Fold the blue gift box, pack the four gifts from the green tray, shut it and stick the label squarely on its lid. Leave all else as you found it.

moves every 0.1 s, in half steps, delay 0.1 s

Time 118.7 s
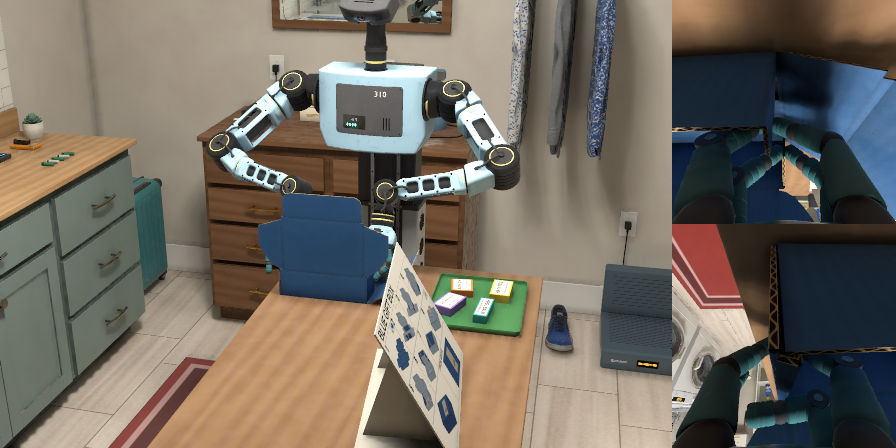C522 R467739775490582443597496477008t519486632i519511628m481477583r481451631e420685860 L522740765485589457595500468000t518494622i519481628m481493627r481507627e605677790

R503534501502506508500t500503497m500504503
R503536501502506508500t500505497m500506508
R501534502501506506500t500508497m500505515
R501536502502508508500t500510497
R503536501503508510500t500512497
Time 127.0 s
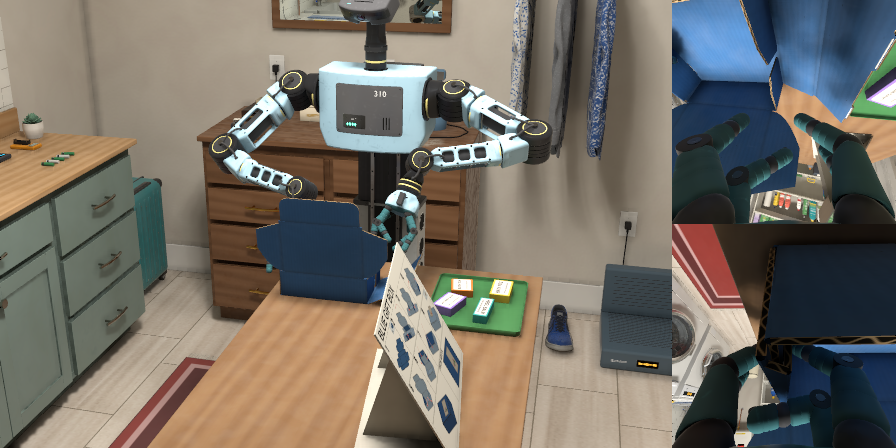C522 R467740775485582444597500474007t519488630i519511628m481481581r481451631e421686858 L530713757462579452590520461044t519517631i519456631m481504620r481548631e626662796

Lm500513488
Lm500509489
Lm500505491
Lm500503492
Lm500502493
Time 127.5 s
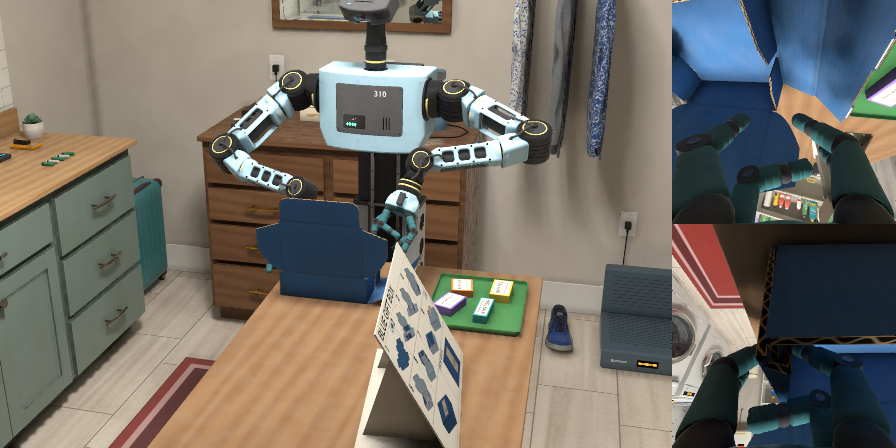C522 R467740775485582444597500474007t519488630i519511628m481481581r481451631e421686858 L530713757462579452590520461043t519516631i519456631m481520603r481548631e626662796

Lm500502493
L525500492501502502500m500501493
L568498478502504508500m500501493
L611494464504506511500m500500493
L634494456504508514500m500500493
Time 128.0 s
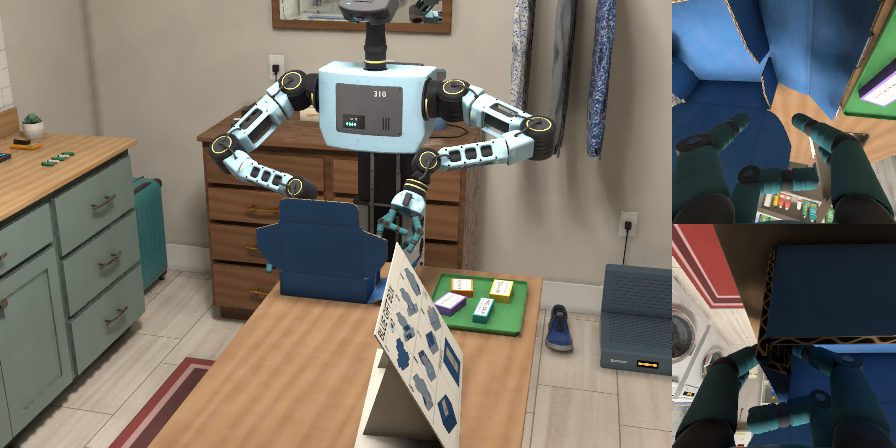C522 R467740775485582444597500474007t519488630i519511628m481481581r481451631e421686858 L536713755460579454589522460043t519515631i519456631m481522594r481548631e629660799

L634510456506512518500m500500493
L625538456508518525500m500499494
L599572463507520531500
L560604472505520532500
L508608486503514524500m500500499
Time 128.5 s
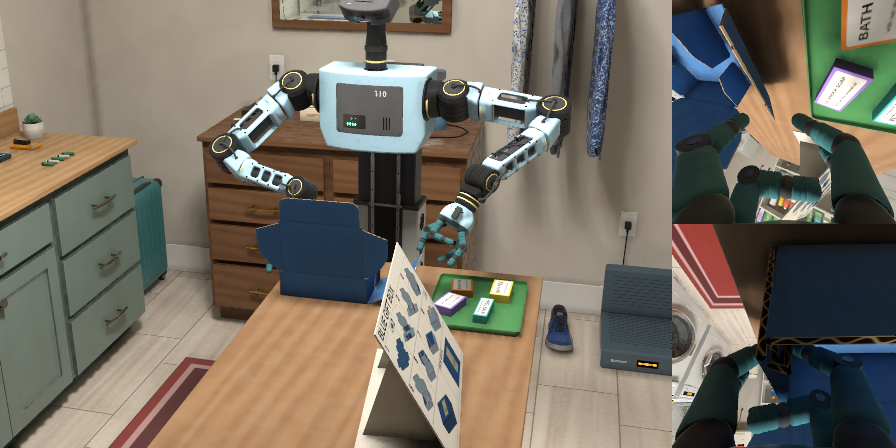C522 R467740775485582444597500474007t519488630i519511628m481481581r481451631e421686858 L561721747440572465577540451043t519515631i519456631m481521585r481548631e642651815

L458582504
L425534519501502502500
L415486529498494489500
L420452529496488481500
L415436529493480472500e478500467
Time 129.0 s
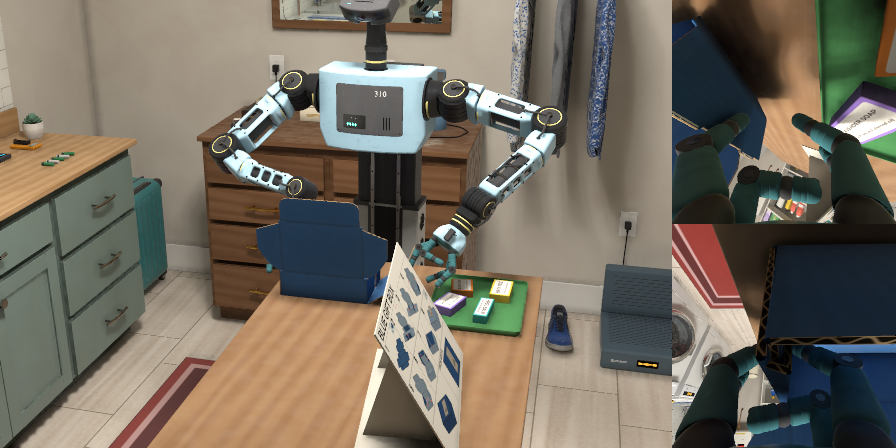C522 R467740775485582444597500474007t519488630i519511628m481481581r481451631e421686858 L549728750439572466576541450043t519515631i519456631m481521585r481548631e638657809

L404434531489474465500i500499500
L398446532487468461500i500498500
L398460532486466460500
L407482532488468460500i500497500
L418502530489472462500i500496500
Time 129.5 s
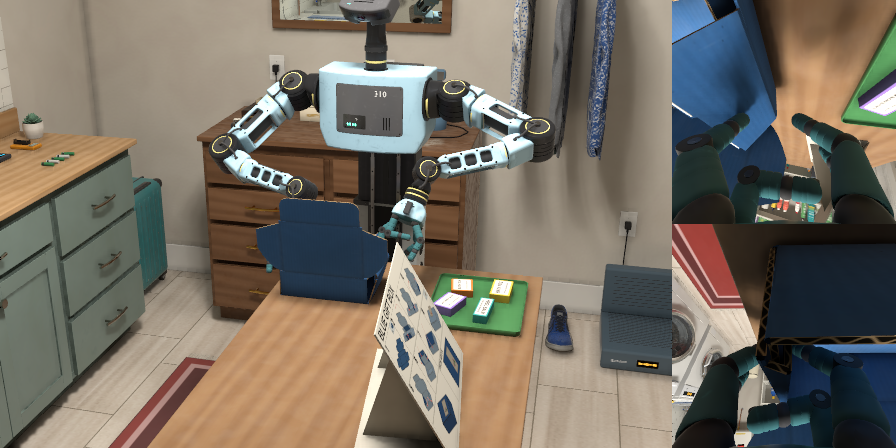C522 R467740775485582444597500474007t519488630i519511628m481481581r481451631e421686858 L530717756468581450592515465043t519515631i519456631m481521585r481548631e623663794

L435526527492478470500
L450546522495486480500
L467560515497492488500i500498499
L482566508i500500499
L492570502i500501499
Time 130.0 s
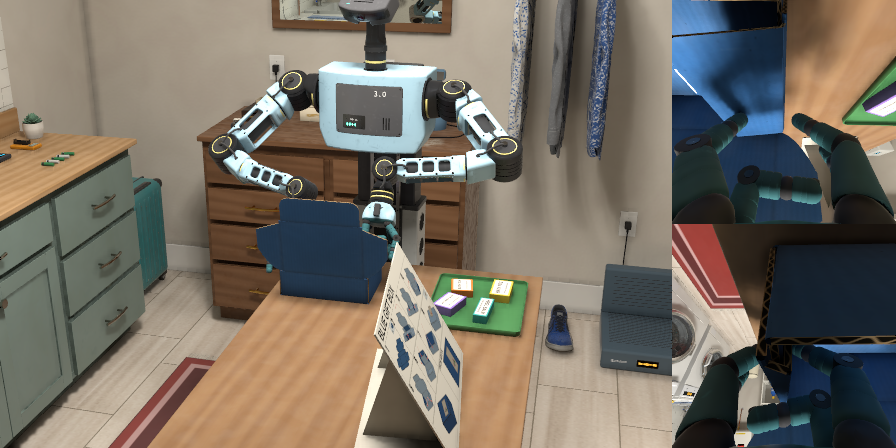C522 R467740775485582444596500474007t519488630i519511628m481481581r481451631e421686858 L521725760485582444597500475044t519515631i519455631m481521585r481548631e604672787

L498572501i500502500
L500556500i500502501
Li500502502
Li500502502
Li500502502
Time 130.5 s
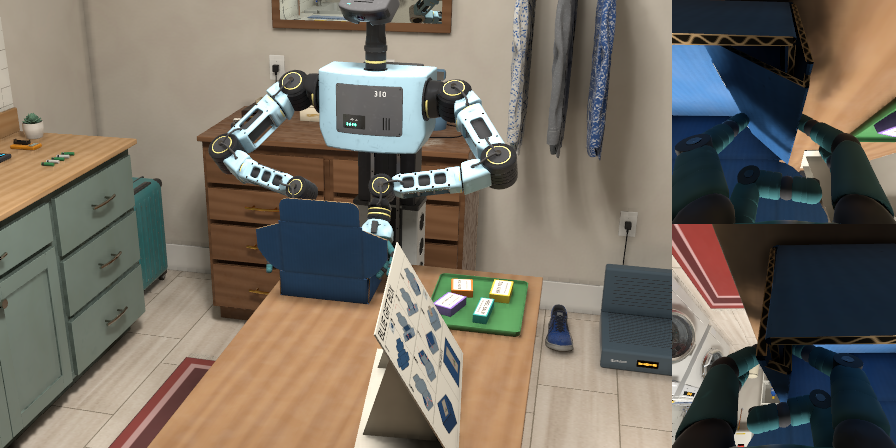C522 R467740775485582444596500474007t519488630i519511628m481481581r481451631e421686858 L520735760486582444597500475043t519515631i519456632m481521585r481548631e603676788

Li500501501
hold
Li500499499
Lt500496500i500505498
Lt499493500i500518499
Lt499491499
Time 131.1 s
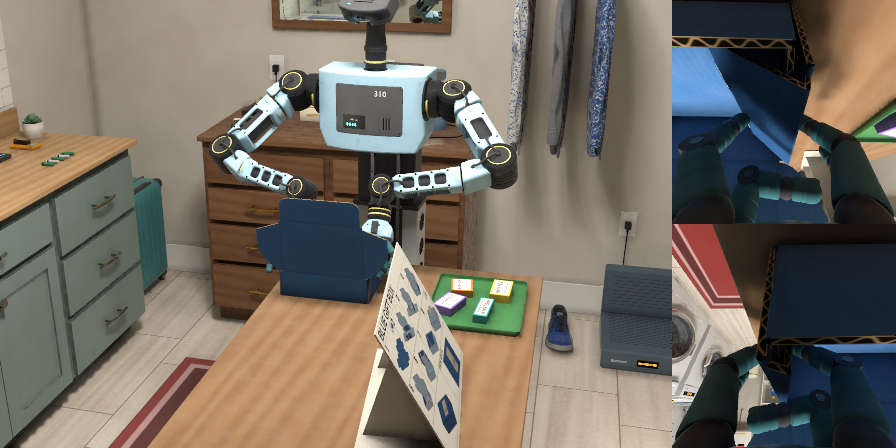C522 R467740775485582444597500474007t519488630i519511628m481481581r481451631e421686858 L520735760486582445597500475041t519514632i519457631m481521585r481548631e603676788

L500504500t499491498
Lt500492497
Lt500494497
Lt501496496
Lt501499496
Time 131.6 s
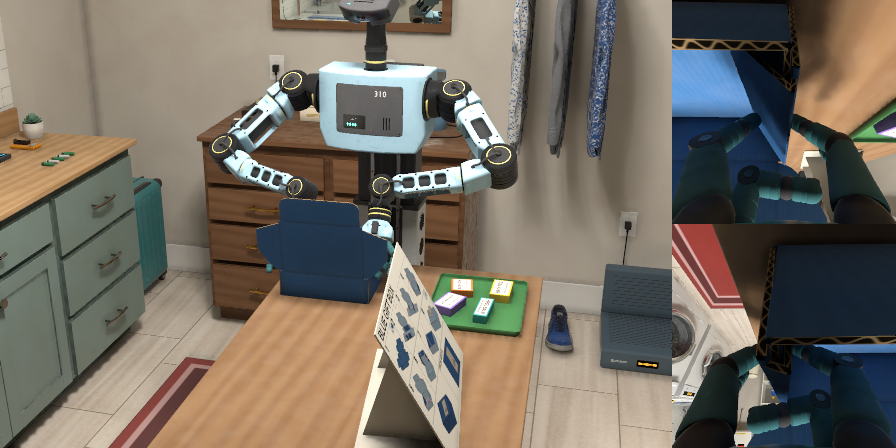C522 R467740775485582444597500474007t519488630i519511628m481481581r481451631e421686858 L521735760486582444597500475025t518510631i519469632m481521585r481548631e603676788

hold
hold
Lt500501503
Lt499501505
Lt499500505
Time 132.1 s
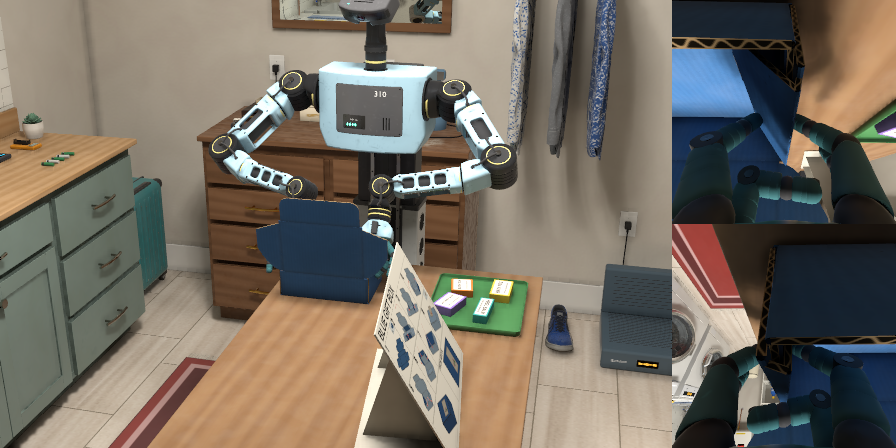C522 R467740775485582444597500474007t519488630i519511628m481481581r481451631e421686858 L520735760486582444597500474026t519513630i519470632m481521585r481548631e603676788

Lt498499504
Lt499498500
L499512498501504506500t500497496
L496522498504510514500
L495530496503512517500e527494507
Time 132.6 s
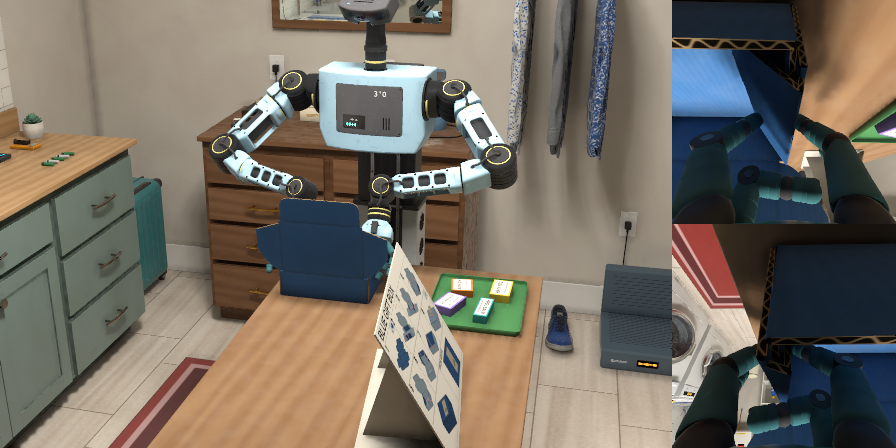C522 R467740775485582444597500474007t519488630i519511628m481481581r481451631e421686858 L520735760484582445596501474026t517513633i519471632m481521585r481548631e604676789

L496530498503510512500t502498497
L496526498501504506500t502496496
L497522499500500500500t503494496
L498522501500498496500t502491497
L498520501499496494500t501489498
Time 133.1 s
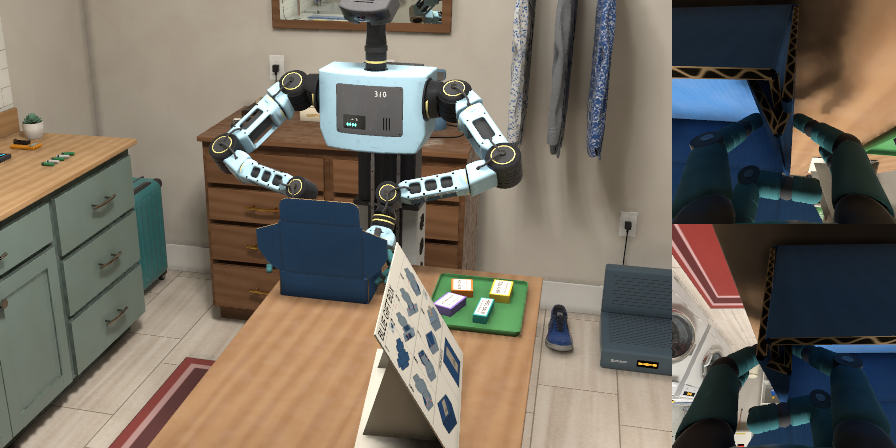C522 R467740775485582444597500474007t519488630i519511628m481481581r481451631e421686858 L519739760476581447595508470028t520515630i519471631m481521584r481548631e606676790

L498524501499496494500t499487499m500500501
L497526502499494494500
L497528502499494494500t498499500
L497530502499494494500t498498498m500500506
L497532502499494494500t498496497m500500508
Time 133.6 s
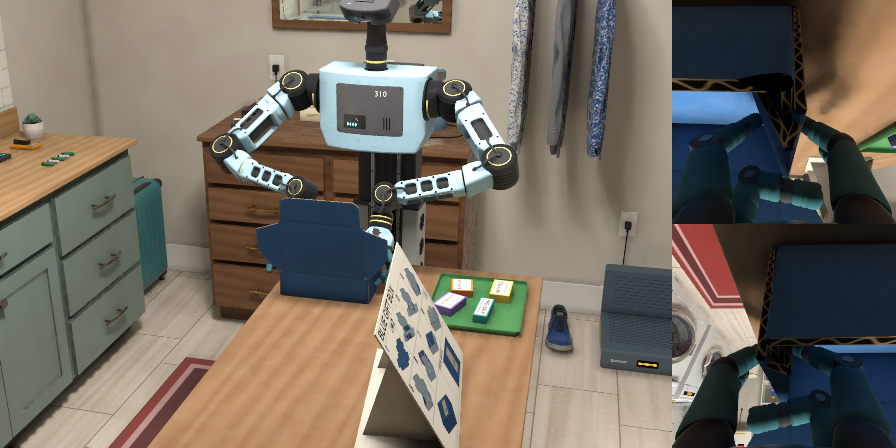C522 R467740775485582444597500474007t519488630i519511628m481481581r481451631e421686858 L519740760482582445596503472027t519514632i519471631m481521580r481548631e603677789

L499532503498494492500t499493496m500498511
L499532503498494492500t500490495i500504499m500495514
L499534503498494492500t501487496i500506499
hold
hold
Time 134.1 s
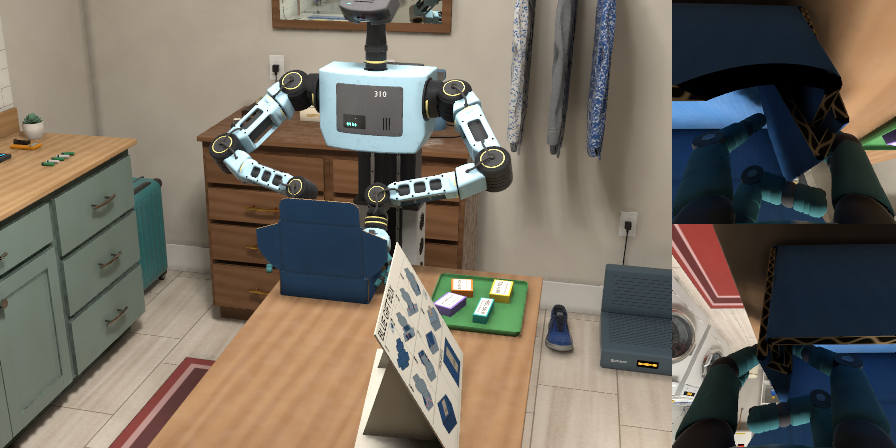C522 R467740775485582444597500474007t519488630i519511628m481481581r481451631e421686858 L519740759489582444597496476023t518515631i519475631m481522577r481548631e599678788

hold
hold
L501522502501502509500
L501514502503506512500
L501506502503508517500
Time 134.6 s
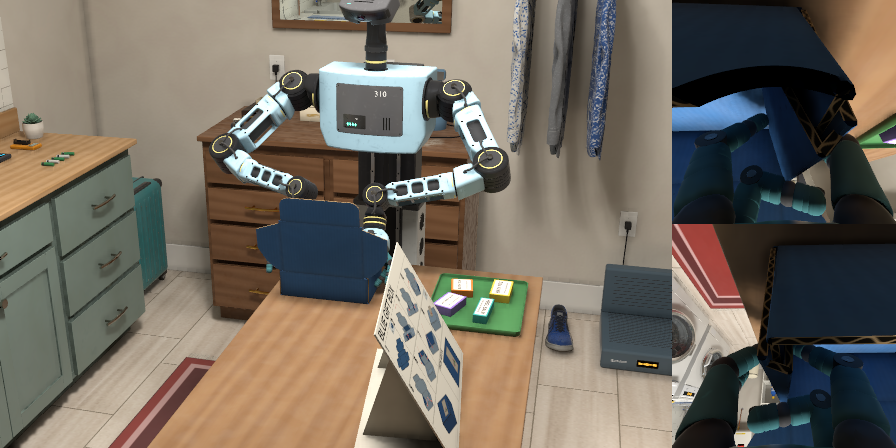C522 R467740775485582444597500474007t519488630i519511628m481481581r481451631e421686858 L519740760490582443597496476021t518514631i519477631m481521578r481548631e599678788

L500500500504508514500
L498500501503508512500t501498499i500503499m500501505
L498500501502506511500t501496499i500506498m500503504
L498500501502504508500t501495499i500509497m500504503
L500502500501502506500t501491498i500509497m500504503
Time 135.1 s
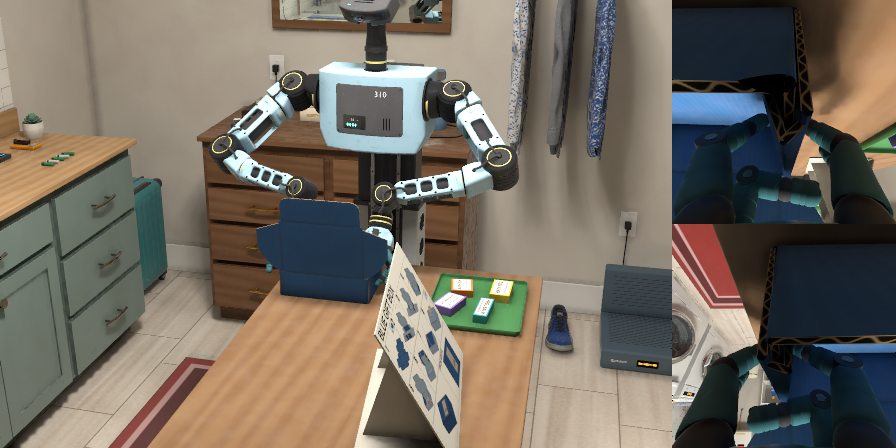C522 R467740775485582444597500474007t519488630i519511628m481481581r481451631e421686858 L519739760479582446595505471022t519516632i519478630m481521583r481548631e605677789

L500510500501500502500t501487496m500503504
L498518501499498498500t500484494i500506498m500501504
L498524501499496494500
L498530501500494493500t499497498m500497501
L498532501500492493500t498495497m500495502
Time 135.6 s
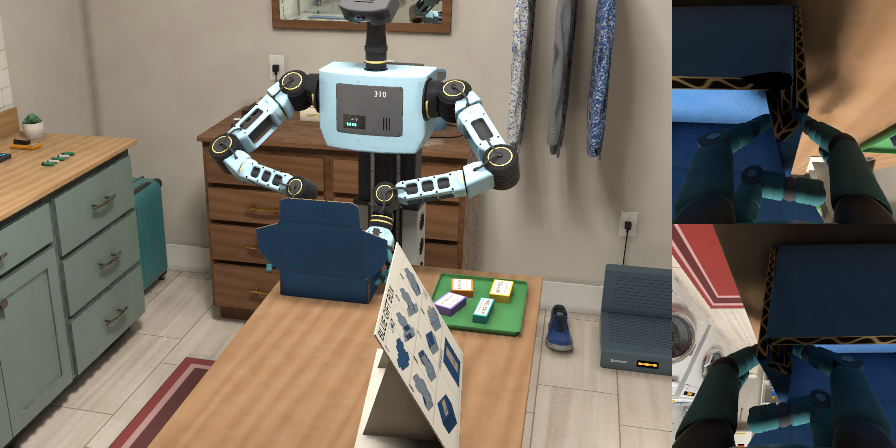C522 R467740775485582444596500474007t519488630i519511628m481481581r481451631e421686858 L519739760481581445596503471016t519514632i519483629m481523582r481548631e603677789

L497534502499492494500t498493496m500494505
L499534503498492492500t498490496i500506498m500495511
L499534503498494492500t499488496i500507497m500495514
L497532502497492490500t501487496i500508496m500494514
L497532502498492489500
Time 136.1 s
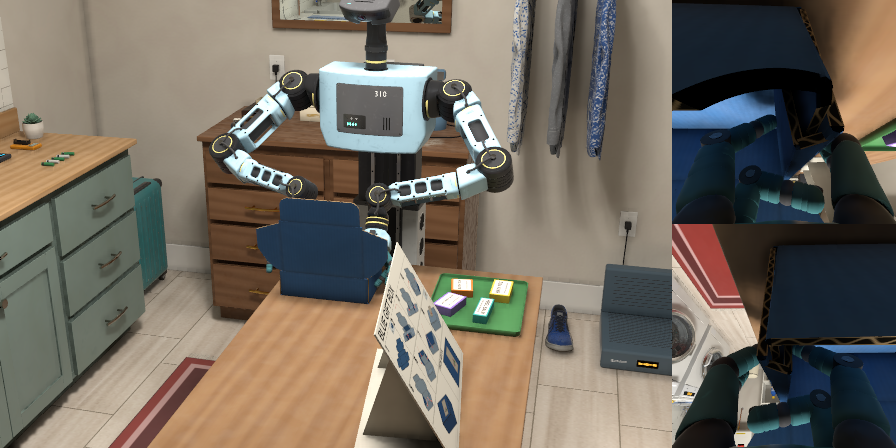C522 R467740775485582444597500474007t519488630i519511628m481481581r481451631e421686858 L519741759488582444597498476012t517514630i519486628m481521579r481548631e600678789

L497532502498494492500
L497532502t501499500m500500507
Lt502498500m500499509
Lt503496500m500498511
Lt503491499m500495515
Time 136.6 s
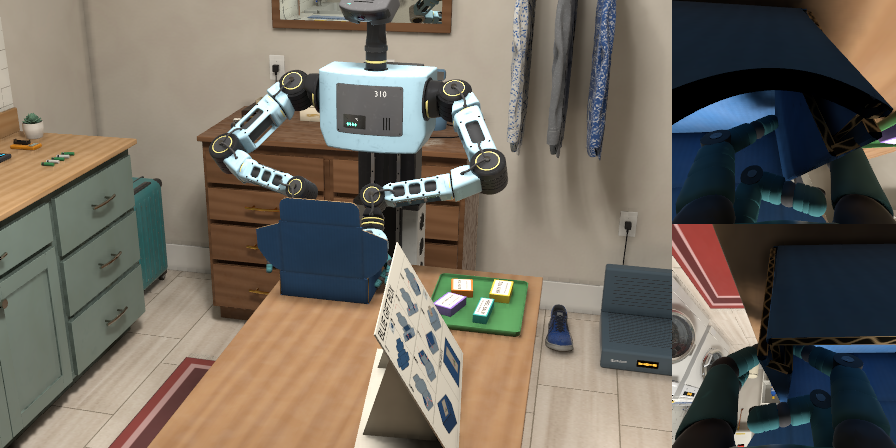C522 R467740775485582444597500474007t519488630i519511628m481481581r481451631e421686858 L519741760494582442598493479012t519517632i519489626m481523576r481548631e596680788

Lt502486496
L504520500501502506500t501481493
L505510497505508516500
L505502497505512520500
L505496497505512520500
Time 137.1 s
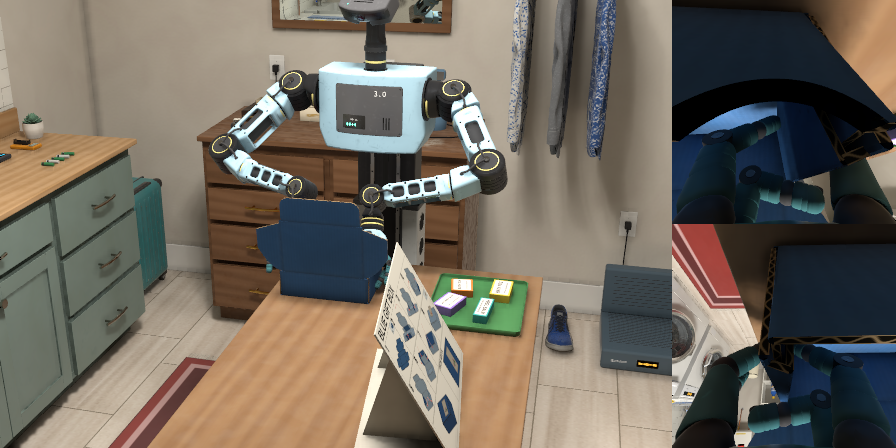C522 R467740775485582444597500474007t519488630i519511628m481481582r481451631e421686858 L519741760490582443597495477011t520517633i519490626m481520580r481548631e599679789

L505494497506510518500
L502494496506508515500
L501496497504506511500t496494496m500506500
Lt494492494m500507499
L499504498t493490492m500507499
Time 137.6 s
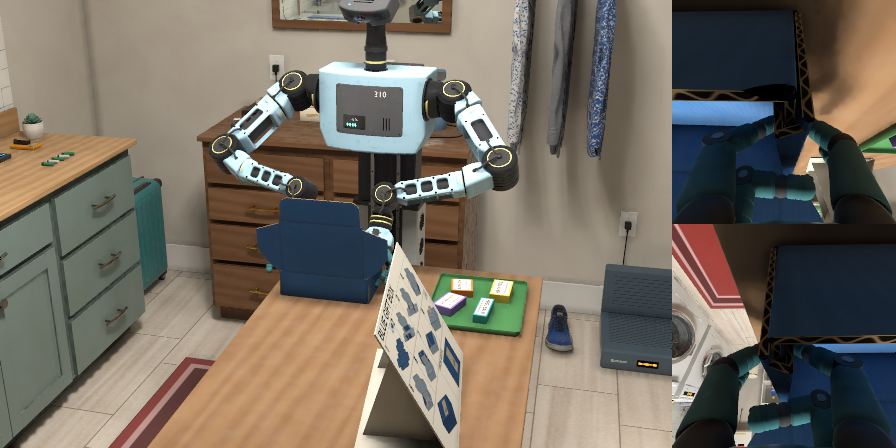C522 R467740775485582444596500474007t519488630i519511628m481481582r481451631e421686858 L519739760479582446595505470009t519515632i519490626m481519586r481548631e605677790

L497512499501498502500t496488492m500507497
L497518499501496497500t499486494m500504497
L496524500499494494500t503485496m500501498
L497528499498494492500
L496530500498492492500e474506495
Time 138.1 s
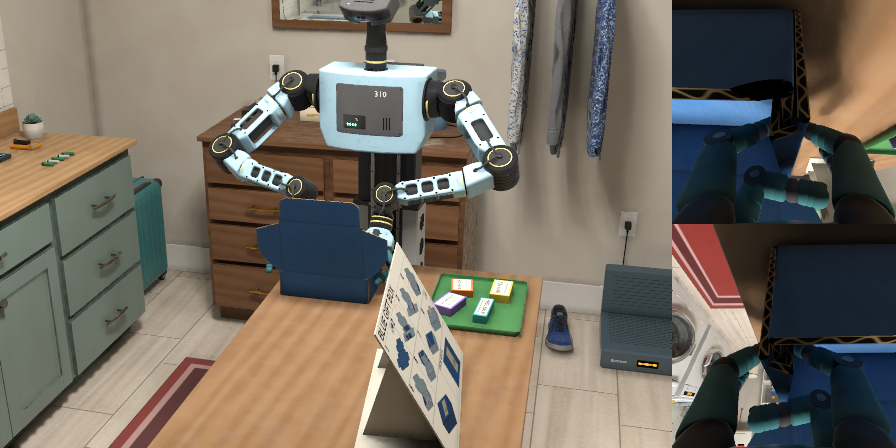C522 R467740775485582444596500474007t519488630i519511628m481481582r481451631e421686858 L520740760482582445596503472005t515513629i519492625m481525580r481548631e603678789

L496532500500492493500m500495505
L494534501500494493500m500494509
L494532501499494494500m500495512
L494530501498492492500m500495514
L492530502498492492500
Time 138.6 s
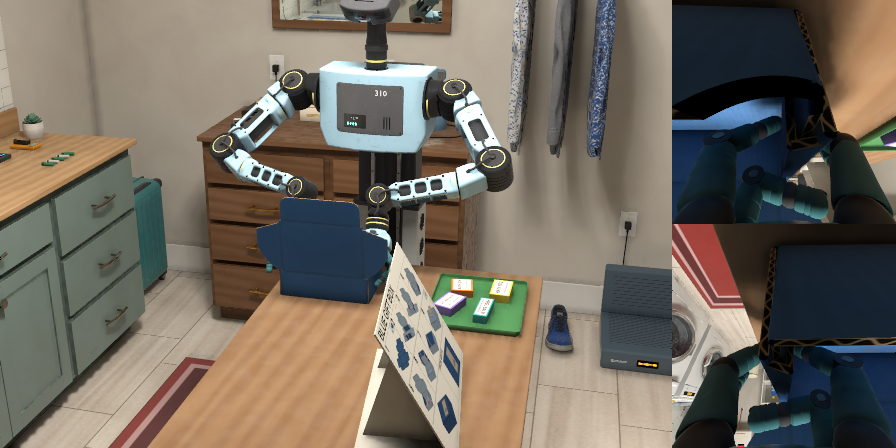C522 R467740775485582444597500474007t519488630i519511628m481481582r481451631e421686858 L520741759489582443597497477004t516512630i519491625m481523576r481548631e599678788

L492530502499494494500
hold
hold
hold
L496520500503506510500
